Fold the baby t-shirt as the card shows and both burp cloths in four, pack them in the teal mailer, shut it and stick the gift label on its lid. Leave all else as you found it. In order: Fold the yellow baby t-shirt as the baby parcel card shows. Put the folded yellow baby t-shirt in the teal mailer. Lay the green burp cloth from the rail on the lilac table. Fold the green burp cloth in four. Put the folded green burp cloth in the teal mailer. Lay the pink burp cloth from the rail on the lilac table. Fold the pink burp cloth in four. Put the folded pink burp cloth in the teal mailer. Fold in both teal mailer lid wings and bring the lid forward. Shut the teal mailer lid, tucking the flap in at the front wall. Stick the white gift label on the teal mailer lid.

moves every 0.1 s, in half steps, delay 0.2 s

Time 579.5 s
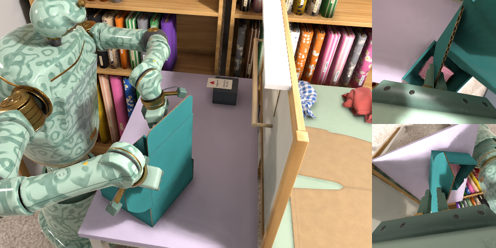C541 R476666382513587548404499528015e399641351 L487682439524597498490501400003e475637512

R489468480484514504503
R487482490483514508500
R486492497480516511503
R483498503479516513500
R480498506479518513500
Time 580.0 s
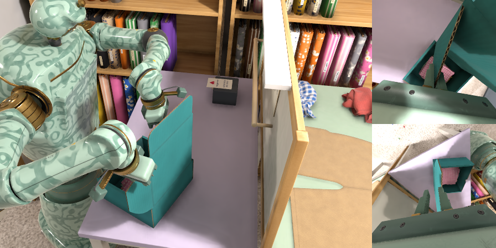C541 R473659377513594532408499540026e400637352 L487682439524597498490501400003e475637512

R479498507477518514500
R477498508476518513505
R480498508477518514500
R482498507479516513503
R486498506483514511500
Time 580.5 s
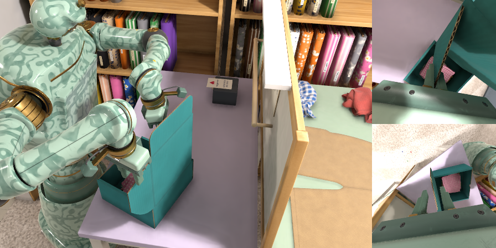C541 R468659379505599511417498555031e401633353 L487682439524597498490501400003e475637512

R489500503486512508500
R493506501e504488504
R496518501497502503500
R499530501
R499540501
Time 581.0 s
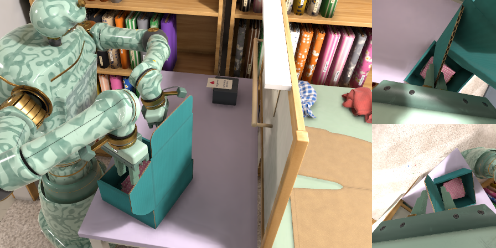C541 R465660379499600501422499562034e403630354 L487682439524597498490501400003e475637512

R499544501
R497558500500500503497
R499572501
R508504497501500501500 L506504497501500501500
R506504497500500503503 L506504497500500500500
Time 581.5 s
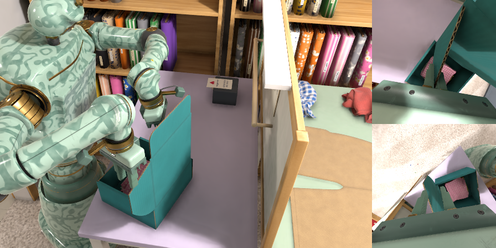C541 R465663379504600499422504563032e401633353 L486682439525597498490501401003e475637511

R501504499
hold
hold
hold
R499496499
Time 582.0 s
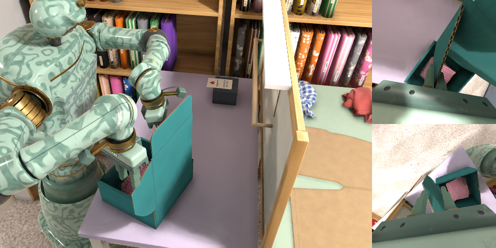C541 R466663379504600499422504563035e401633353 L487682439525597498490501401003e475637512

R499488499501498501500
R503486497503494503500
R507490493501488504500
R513494490503484506500
R516496487503482506500
R513498487503482506500
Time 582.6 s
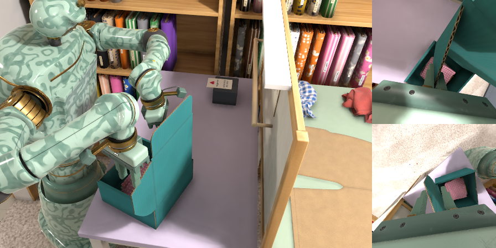C541 R467661378501600500419501558035e403631354 L487682439525597498490501401003e475637512

R510498490501484504500
hold
R501498499
hold
hold
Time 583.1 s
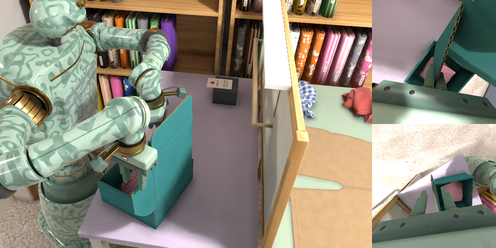C541 R470661376497600502412497548035e405629355 L487682439525597498490501401003e475637512

R500506500
R500514500499498499497
R500524500499498499497
R501530501499498499500
R501532501
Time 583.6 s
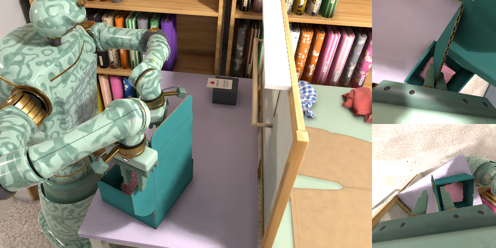C541 R470663376498600501412498547032e405631354 L487682439525597498490501401003e475637512

R500532500499498499496
R499530501
R499530501500500500496
R499530501
R499526501500500500496
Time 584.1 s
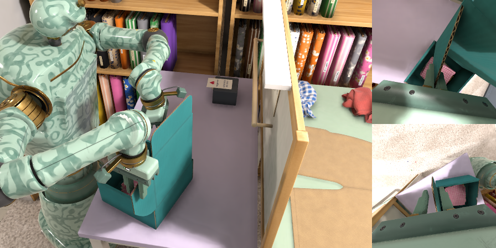C541 R470672376499600500412499547024e404635353 L487682439525597498490501401003e475637512

R500520500
R499514499
R499508499
hold
hold
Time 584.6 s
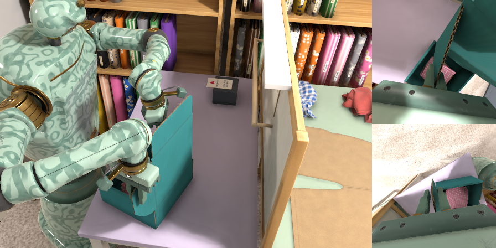C541 R470677376499600500411499547020e404637353 L487682439525597498490501401003e475637512

R499498501500500500496
hold
R499500501500500500496
R500500500
R500500500500500500497
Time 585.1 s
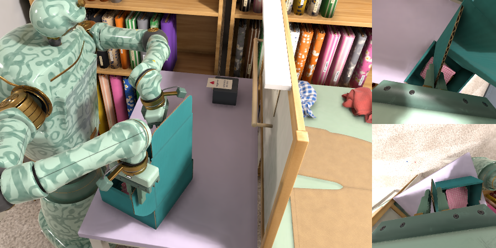C541 R470677376499600500411499547012e404637353 L487682439525597498490501401003e475637512

hold
R500498500500500500497
hold
hold
hold
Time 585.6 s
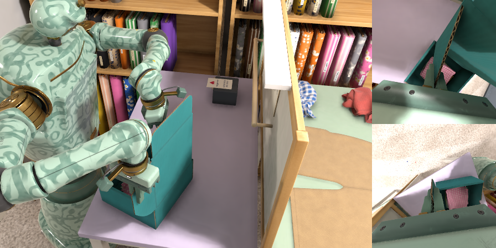C541 R470677376499600500412499547003e404637353 L487682439525597498490501401003e475637512

hold
hold
R496498501
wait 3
R501496499501504501500
R506496497501510501500
R508496497501514501500
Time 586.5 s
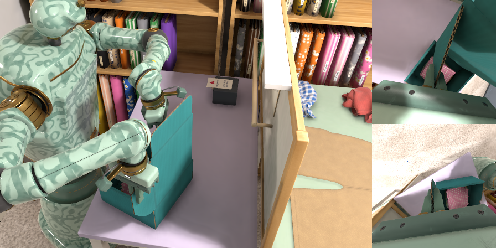C541 R470677376499600500412499547003e403637353 L487682439525597498490501401003e475637512

R511496497501516501500
R513498499501518501500
R513498499501522501500
R511498500501524501500
R511498503501526501500
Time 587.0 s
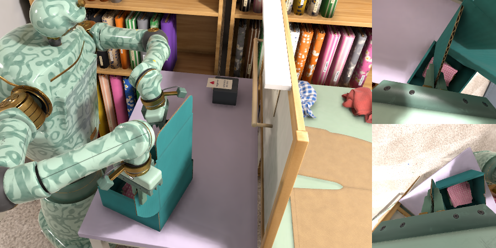C541 R473677375499600500419499559003e406637353 L487682439525597498490501400003e475637512

R510498504501528501500
R510498507500530503506
R508498511500532503500
R506498514500534503500
R504498516501534501500
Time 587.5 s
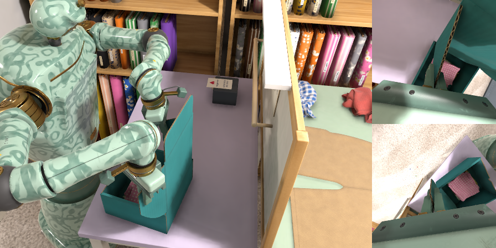C541 R476676375499600500435499576004e409637354 L487682439525597498491501400003e475637512

R503498517501534501500e508492503
R500498520500534500500e503494503
R497496520500534500500e506500503
R497496520501534501500
R499496521501534501506
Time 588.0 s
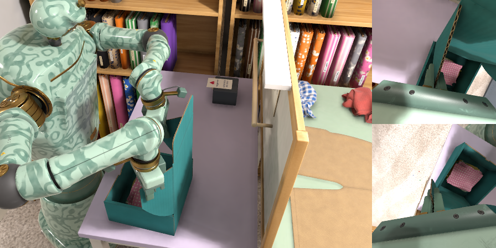C541 R477676379499600500461500592003e411637355 L487682439525597498491501400003e475637512

R497498523500534500500
R496498521500532500500
R497498520501528501500
R499498518501524501500
R500498514501520501500
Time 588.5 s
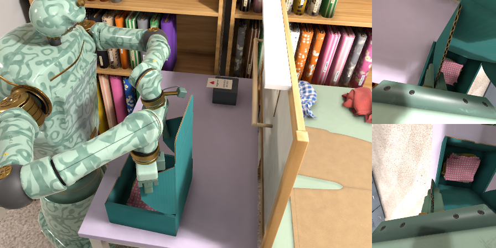C541 R476676384499600500490500599003e412638355 L487682439525597498490501400003e475637512

R499498510503516500500
R499498507
hold
R499496504500500500500
hold
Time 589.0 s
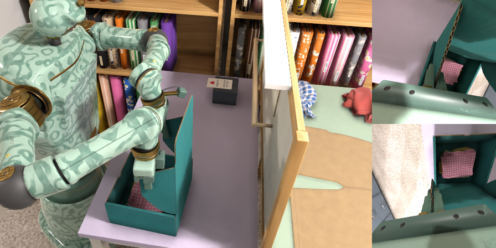C541 R476677386499600501504499600003e413638356 L487682439525597498490501400003e475637512

hold
hold
R500498506501498499511
R499498513501498499522
R497498520506496497500
R497498525508496497533
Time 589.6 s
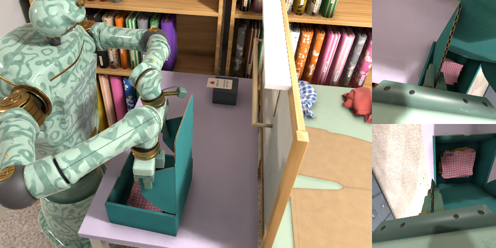C541 R476676387499600500504500600003e413638356 L487682439525597498491501400003e475637512

R497496528511494497500
R499496527511494497500
R499498524510496499500
R501498521510498499500
R503498520508500497500
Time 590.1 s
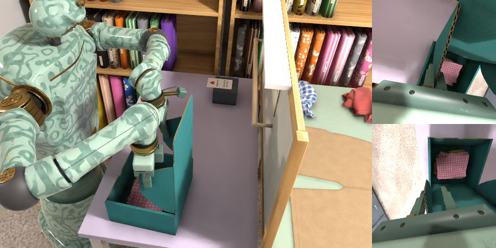C541 R476676393501600507500493600037e414640356 L487682439525597499491501400003e475637512

R504498518508500497500
R503498517508500497500e507518501
R503498517508500500500e510524501
R506498517507500499500e511522503
R507498518507500499500e513522504
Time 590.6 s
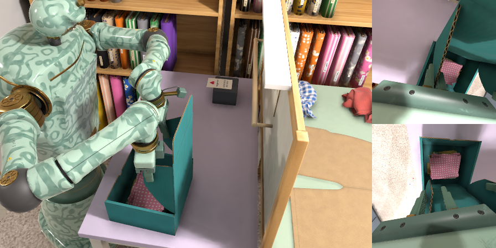C541 R477676398503599514500486599037e415643356 L487682439525597498491501400003e475637512

R510498518507500499500e514522506
R508500517506500500500e514518506
R508500514504500499500e510514504
R506500511e510510504
R503498506503498500500
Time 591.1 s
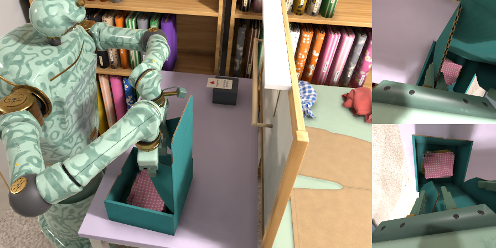C541 R479675402503598520500480598036e419648357 L487682439525597498491501400003e475637512

hold
hold
hold
R494500494497502500500
R489500486494502500500
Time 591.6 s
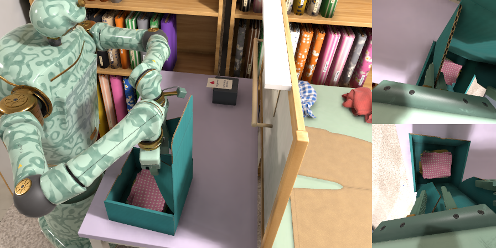C541 R479675403503598521499479598036e419648357 L487682439525597498490501400003e475637512

R484502479492500500500
R483502475492500500500
R483500472492500500500
R486500472493500501500
R490500476493500501500
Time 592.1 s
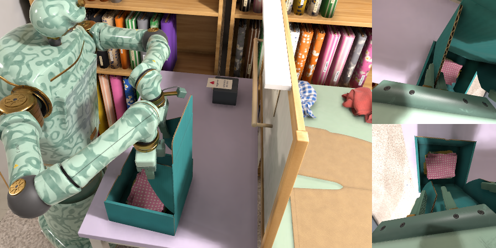C541 R476676398503599515500485599036e415647356 L487682439525597498490501400003e475637512

R493498482493500501500
R496488487494496500500
R497474494499492501500
R500456497500490500500
R499444499500488500500
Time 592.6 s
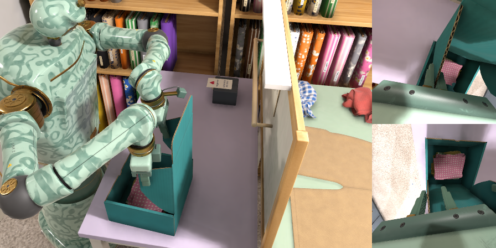C541 R474675393502599510498490599036e414645355 L487682439525597498490501400003e475637512

R499438499500488500500
R499438499500490500500
R499450501500492500500
R499466501500492500500
R500482500
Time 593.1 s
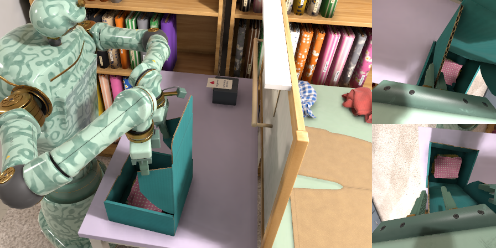C541 R474660392501599510489490599036e416636357 L487682439525597498490501400003e475637512

hold
hold
hold
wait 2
R499502499
hold
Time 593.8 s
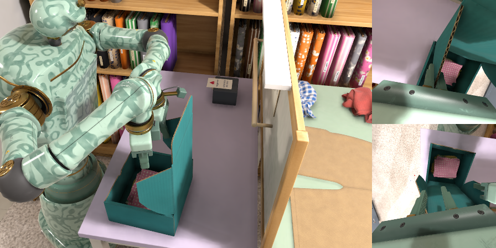C541 R474657392501599510486490599036e416635357 L487682439525597498490501400003e475637512

hold
hold
R499498496503492497496
R497500489506482494500
R496500479507476493496
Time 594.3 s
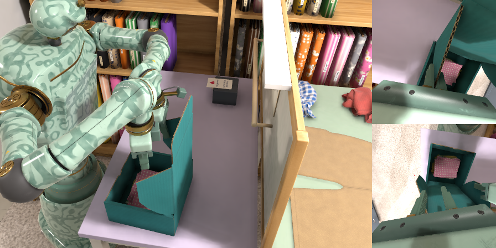C541 R474658392501599511484489598032e415635357 L487682439525597498490501400003e475637512

R494500469507474493500
R494500463509470492496
R493502462509466492500
R493504462510466490496
R493504465510466490500
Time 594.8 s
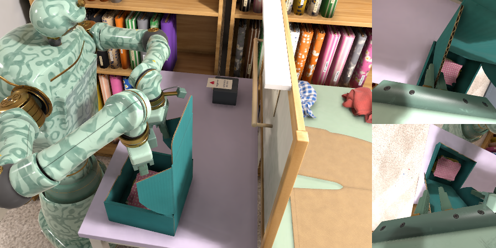C541 R473658384504598519459484590024e409637354 L487682439525597498490501400003e475637512

R494502472510466490496
R497502480509466492500
R501508490510468487496
R504514496510470484500
R506522497513470482497
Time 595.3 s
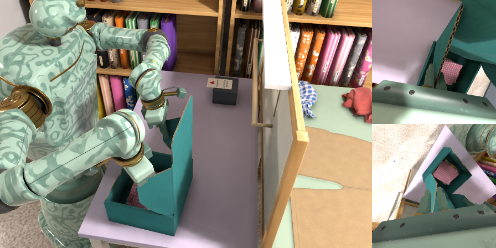C541 R473659377506595529433482572012e405639353 L487682439525597498490501401003e475637512

R507526499513470482500
R508534500513470482497
R511536500513468482500
R511538500513468482500
R511536500513470482500
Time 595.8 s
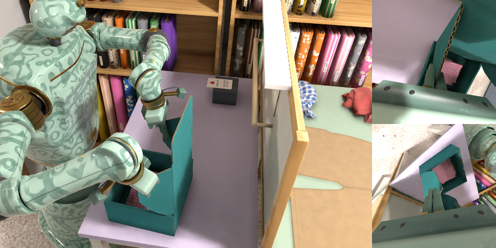C541 R475667377511590542413488548001e401644351 L487682439525597498490501401003e475637512

R508532500514474483500
R507528501513476484500
R504520501509478486500
R501512501506482489500
R497506506504490493500
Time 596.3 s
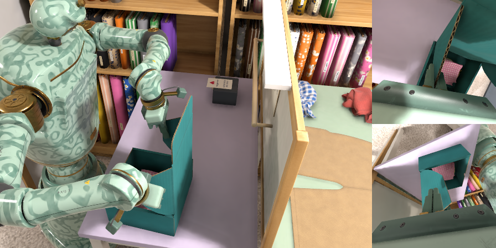C541 R477675377512583554403498525001e401648351 L487682439525597498490501400003e475637512

R494502511
R490498521
R489498528
R489498528
R491498528
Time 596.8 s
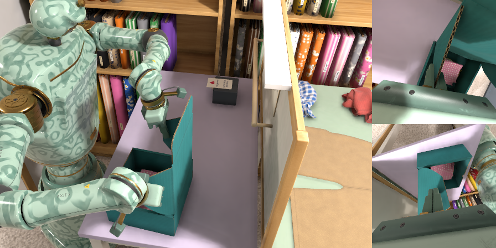C541 R476676381512582556402500521000e399649351 L487682439525597498490501401003e475637512

R496498527
R499498527
R500500525
R501500524
R501500521
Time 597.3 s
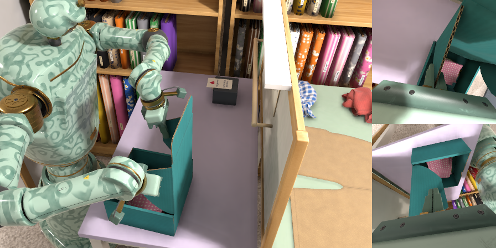C541 R475676387512582556402500521001e398649351 L487682439525597498490501401003e475637512

R500498514
R500498508
hold
hold
hold
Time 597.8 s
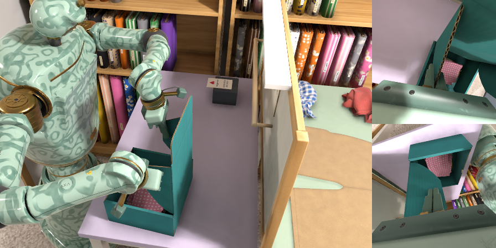C541 R475676391512582556402500521001e399649351 L487682439525597498490501401003e475637512

R497500500 L497500503501500499500
R493502501 L494502503500500494500
R492504503 L492504503497500492500
R490504504 L492504503499500490500
R489504503 L492504503500500492500
R489504503 L492504503499500493500
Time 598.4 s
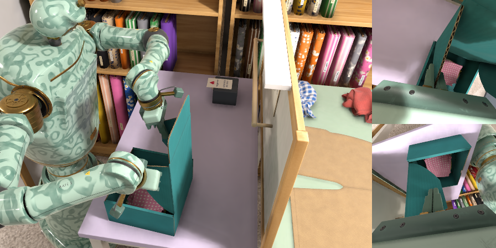C541 R474677391512582556402500521001e398649350 L485683439530595497490500400003e475637513

R489504503 L492504503499500493500
R492504503 L492504503499500493500
R490506501 L492504503500500492500
R489506503 L492504503500500492500
R490506504 L492504503499500490500
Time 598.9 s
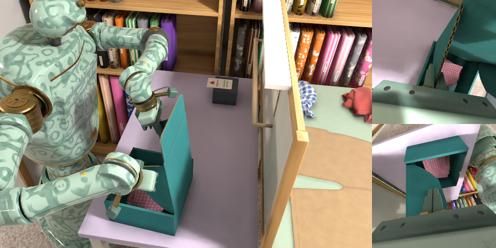C541 R472678391512582556402500521001e395650350 L484685440536593495490499400003e476637514

R490506504 L492504503497500492500
R492506503 L492504503499500493500
R492506503 L490504501497500492500
R490506504 L490506501499502490500
R490506504 L492506503499502490500
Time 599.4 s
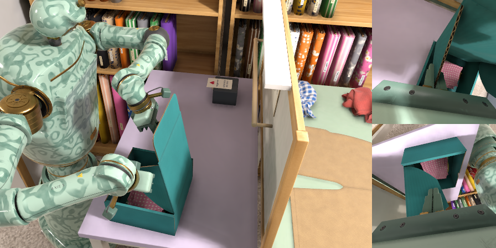C541 R470680392512582556402500521000e393650350 L482686440542590494490498400003e476636514

R489506503 L493504501497500492500
R490506501 L493504501497500492500
R492506503 L493506501497500492500
R493506504 L492506503499500490500
R490506504 L493506501499500490500
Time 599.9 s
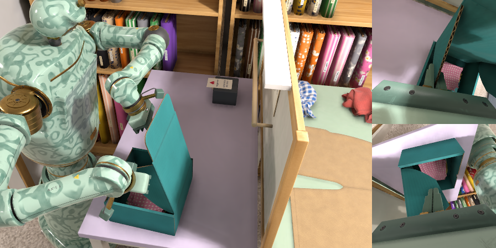C541 R467682392512582556402500521000e390650349 L480688441549587492490496401003e476636514

R492506503 L493506501497500492500
R492508503 L493506501497500492500
R492508503 L493506501497500492500
R490508504 L493506501499502490500
R492508503 L493506501499502490500
